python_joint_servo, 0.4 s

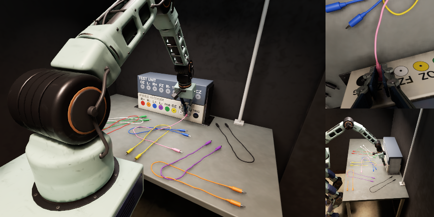R joints 5 50 -4 84 3 26 1, 692 -98 66, 33 -7 -94, 19 98 -1, 11. Torso joints 347. Base. Camera -157 -224 444, 88 28 -39, 31 -95 3
arm.servo_j([0.091, 0.872, -0.069, 1.463, 0.054, 0.461, 0.017])
arm.gripper.move(0.011)
torso.move(0.347)
base.move(0.000, 0.000, 0.000)

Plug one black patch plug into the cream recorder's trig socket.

arm.servo_j([0.090, 0.865, -0.070, 1.472, 0.054, 0.461, 0.017])
arm.gripper.move(0.028)
